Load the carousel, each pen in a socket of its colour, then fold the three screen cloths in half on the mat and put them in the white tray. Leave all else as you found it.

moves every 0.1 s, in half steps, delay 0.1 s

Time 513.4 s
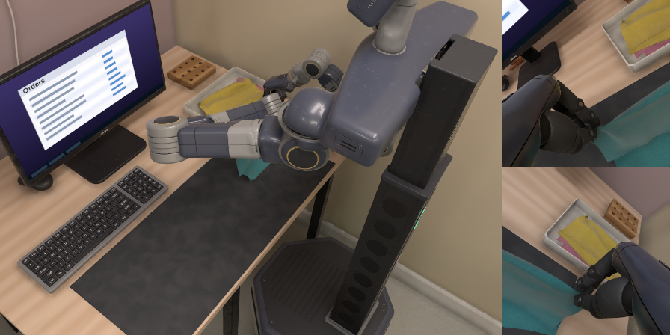C549 R531752536497600496418500557000t516538626i525549625m508552626r490543556l478542551e610747497 L502752495503600504582500443000t514461624i524451625m502451624r489457556l478458551e463685430

R507468500 L506468501
R508468504 L506468505500502500500
R510470510500502500500 L507472510
R512476519 L509478518
R513484528 L510482530500502500500
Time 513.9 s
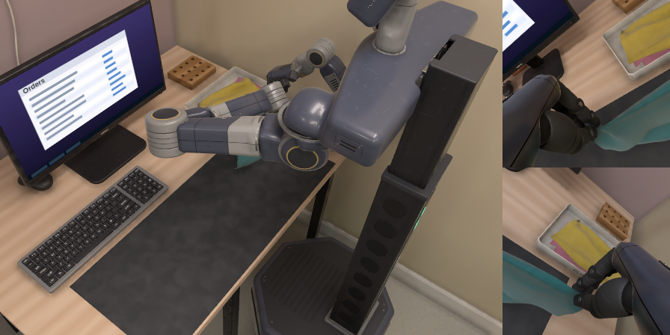C549 R533743537497600496419500558000t516538626i525549625m508552626r490543556l478542551e601748499 L504743497503600504581500442000t514461624i524451625m502451624r489457556l478458551e463681433

R515488536 L512488539e508490537
R515492544500502500500 L514492542
R515494546 L514492545
R517492545 L514492545500502500500
R515490544 L514492545
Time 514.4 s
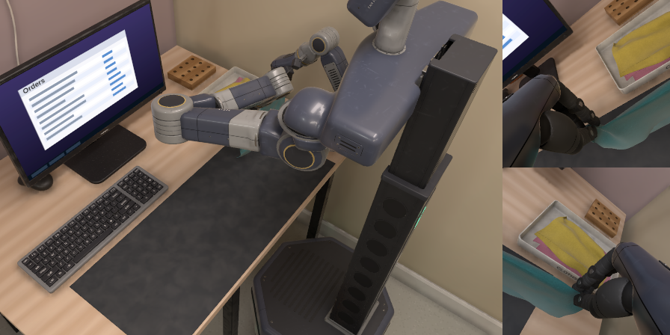C549 R537740549497600496419500559000t516538626i525549625m508552626r490543556l478542551e594747502 L507740509503600504581500441000t514461624i524451625m502451624r489457556l478458551e466681444

R515492544 L514494545
R517494545502502499500 L514494545e515494536
R517494545e466494518 L514494545
R517492545 L514492545501502502500
R514492545500502500500 L514492545
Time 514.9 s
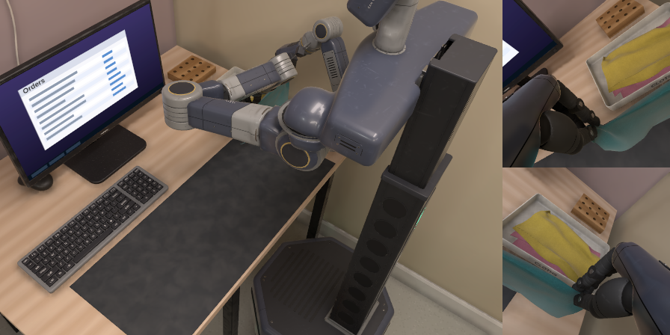C549 R540738560497600496420500560000t516538626i525549625m508552626r490543556l478542551e587746506 L510738520503600503580500441000t514461624i524451625m502451624r489457556l478458551e470680453

R514492542 L513492543502502499500
R515492539 L512494539
R512494529 L509494528
R508496517 L506496518
L500498507e506494508
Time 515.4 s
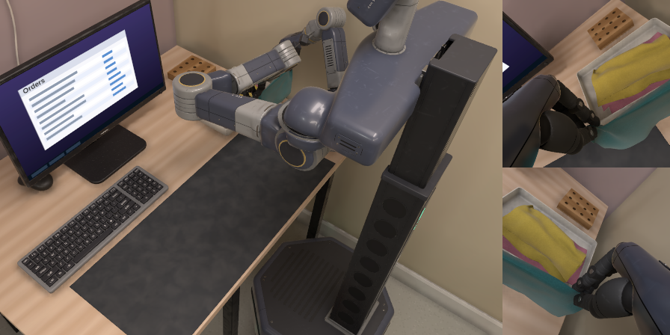C549 R544737572497600496420500561000t516538626i525549625m508552626r490543556l478542551e580744514 L514737532503600504580499439000t514461624i524451625m502451624r489457556l478458551e476680462

R500498500
hold
hold
hold
hold
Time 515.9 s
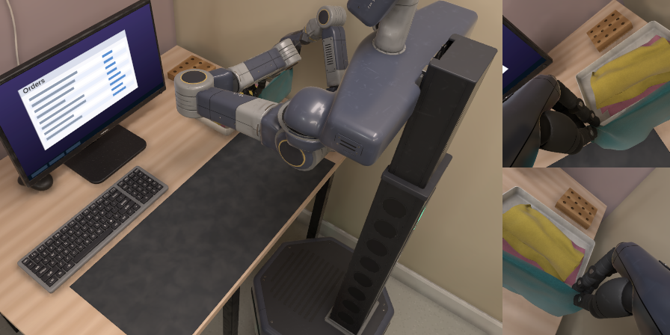C549 R544737572497600496420500561000t516538626i525549625m508552626r490543556l478542551e580744514 L514737533503600504580500439000t514461624i524451625m502451624r489457556l478458551e476679462

hold
hold
hold
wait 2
R497498502 L496498501
R490496507 L490496507
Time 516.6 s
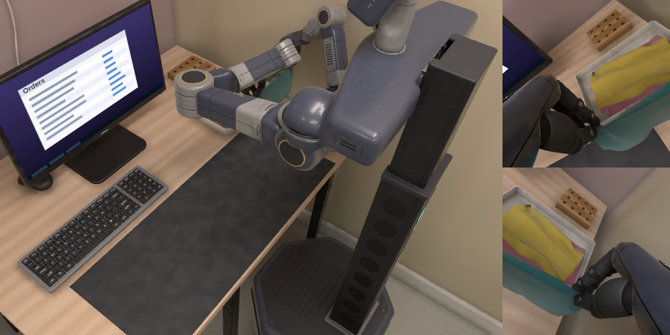C549 R544737572497600496420500561000t516538626i525549625m508552626r490543556l478542551e580744514 L514737533503600504579500439000t514461624i524451625m502451624r489457556l478458551e476679462

R479496516499500498500 L479496516498500497500
R471494522498500497500 L471496522
R467494525496500495500 L465494524498500497500
R467494525 L464494525496500495500e496494495
R467494525498502497500 L465494527496500495500e499494498
